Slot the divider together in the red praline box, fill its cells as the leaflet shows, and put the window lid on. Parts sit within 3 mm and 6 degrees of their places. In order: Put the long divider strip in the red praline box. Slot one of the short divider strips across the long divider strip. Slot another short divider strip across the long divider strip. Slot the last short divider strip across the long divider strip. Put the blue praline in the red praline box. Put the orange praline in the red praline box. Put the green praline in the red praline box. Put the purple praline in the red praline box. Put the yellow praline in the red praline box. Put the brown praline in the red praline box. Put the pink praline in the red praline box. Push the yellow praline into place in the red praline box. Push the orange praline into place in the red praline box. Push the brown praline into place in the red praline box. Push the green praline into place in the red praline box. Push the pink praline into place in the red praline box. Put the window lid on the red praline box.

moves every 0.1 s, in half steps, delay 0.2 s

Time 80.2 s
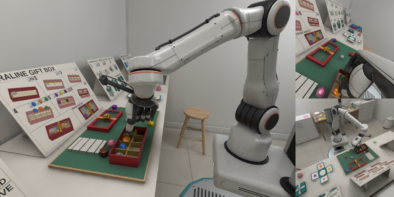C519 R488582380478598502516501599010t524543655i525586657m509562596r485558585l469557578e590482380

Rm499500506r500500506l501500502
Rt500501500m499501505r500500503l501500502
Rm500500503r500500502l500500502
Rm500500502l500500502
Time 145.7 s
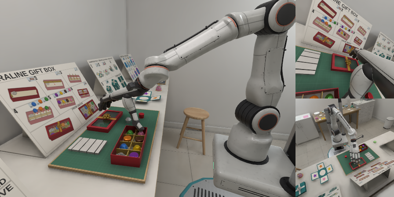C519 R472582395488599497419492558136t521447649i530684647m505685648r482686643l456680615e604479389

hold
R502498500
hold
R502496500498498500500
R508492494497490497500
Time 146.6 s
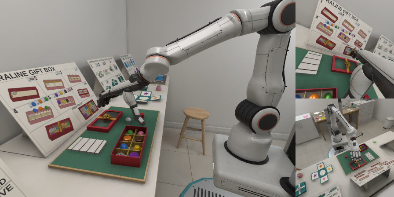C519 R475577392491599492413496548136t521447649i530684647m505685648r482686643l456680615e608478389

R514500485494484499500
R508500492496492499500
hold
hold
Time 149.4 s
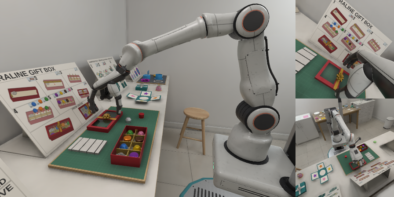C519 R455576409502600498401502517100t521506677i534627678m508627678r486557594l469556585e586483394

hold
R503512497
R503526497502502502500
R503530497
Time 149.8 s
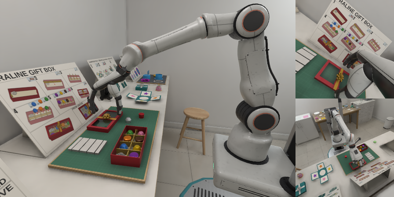C519 R455577409501600499402501517100t521506677i534627678m508627678r486557594l469556585e586483394

R502522498
R502520500
R502518500
R502510500
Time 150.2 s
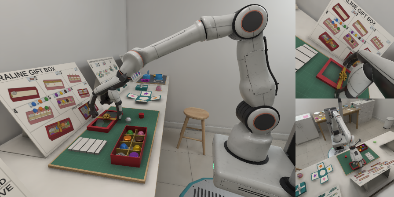C519 R455583408500600499402501518100t521506677i534627678m508627678r486557594l469556585e585483394

hold
R504498501
Rt500501500i500498500m501497500
R502498500t500503500i500496500m501495500
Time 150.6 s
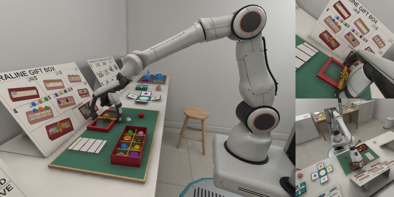C519 R455585408500600499402500518100t521506677i534627678m508627678r486557594l469556585e584484394

Ri500496500m500495500
Rt500503500i500495500m500495500
Rt500498500i500495500m499500500
Ri501500500m500501500
Rt500503500i500501500m500499500r500500499l501500499
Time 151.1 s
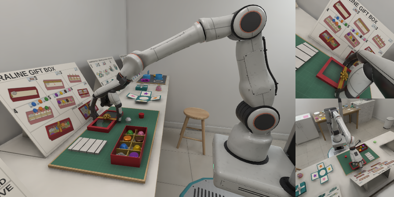C519 R455585408500600499402500518094t521507677i534622678m509622678r486557594l469556585e584484394

Rt501509500i500499500m500496500r500500496l501500496
Rt500509500i499496500m500495499
Rt500508500i500495500m500495499r500500496l501501496
Rt500508500i500494500m500494499r500500496l501501496
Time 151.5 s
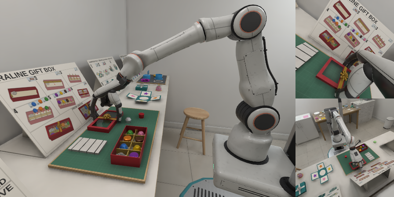C519 R455585408500600499402500518092t522508677i534622678m509622678r486557591l470556582e584484394

Rr500500496
Rr500501496l500501497
R504494499t500509500r500501496l500501497
R510478492
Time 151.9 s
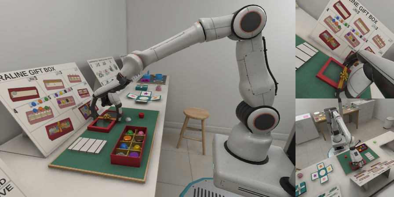C519 R455585408500600499402500518091t521508677i534620678m509621678r486557586l470557578e584484394

R519458480500498500500r500501496l500501497
R534442460
R546438441500498500500
R558446427500496500500r499502498l500501499
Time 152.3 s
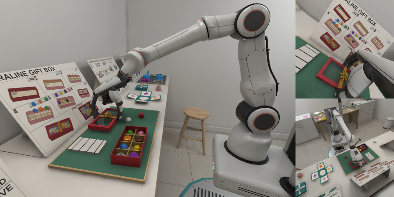C519 R459577403500600499402500518091t521509677i534620678m509621678r486558581l469559574e591481392

R563462420498496498500
R567480415498496498500
R569494411498496498500
R569502413498496498500
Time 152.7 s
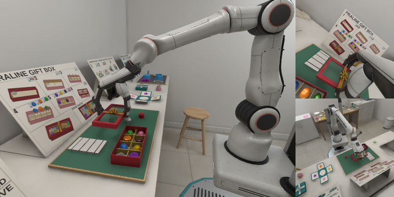C519 R472569386499600500401499515091t521509677i534620678m509621678r486560580l469560573e606478389

R563504422498496498500
R549508439
R534510459498496498500
R517508479
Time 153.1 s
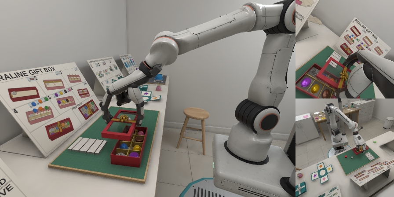C519 R484569371499600500401499513091t521509677i534620678m509621678r486560580l469560573e617478390

hold
hold
R502498502498500498500
hold
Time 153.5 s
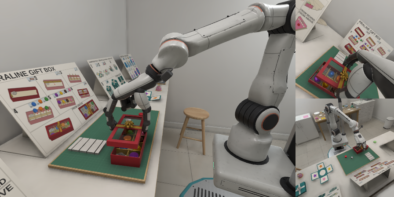C519 R487571367500600500401500512091t521509677i534620678m509621678r486560580l469560573e618478390

hold
R511502486501500506500
R523506472504500511500
R525510471506498512500
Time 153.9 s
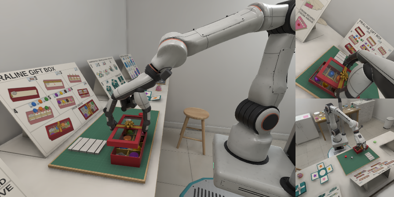C519 R487571367500600499401500512091t521509677i534620678m509621678r486560580l469560573e618478390

R517512479506498510500
R510510490
R505502497500500502500
hold
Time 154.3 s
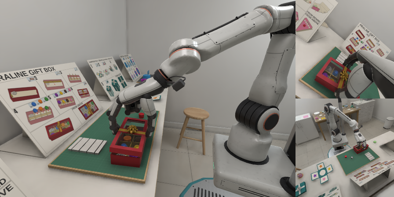C519 R491573361492600504401492511091t521509677i534620678m509621678r486560580l469560573e622478392

hold
hold
hold
R502502502
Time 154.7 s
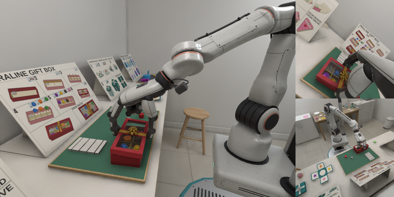C519 R491573361492600503401491511091t521509677i534620678m509621678r486560580l469560573e622478392

R502506502
R500508502
R497504503
R497502505
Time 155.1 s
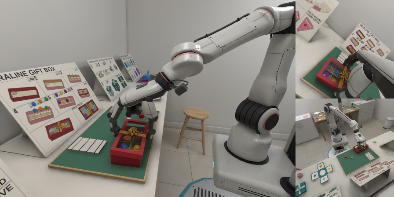C519 R491575361492600503401491511091t521509677i534620678m509621678r486560580l469560573e622478392

R494502507498500498500
R494506507495500493500
R496508507494500490500
R496508507495500493500
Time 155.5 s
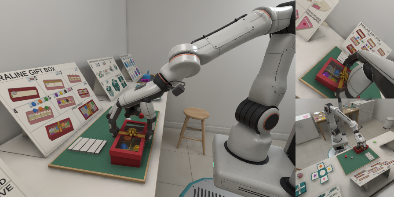C519 R490576362494600502401494511091t521509677i534620678m509621678r486560580l469560573e620478391

R497510505497500495500
R502498500500500500500
R502496500
hold
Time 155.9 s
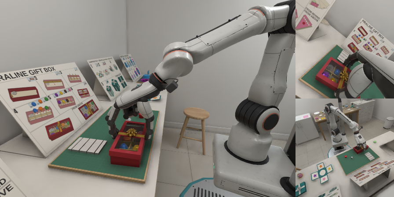C519 R490576362498600499401498511091t521508677i534620678m509620677r486560580l469560573e618478390

hold
R502498502498500500500
hold
R502498502500500500500
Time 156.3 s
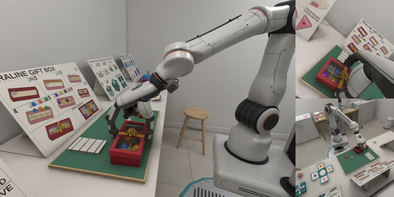C519 R490576363498600499401498512091t521508677i534620678m509620677r486560580l469560573e618478390

R500494502
R500486502498500498500
R502480502
R502478500
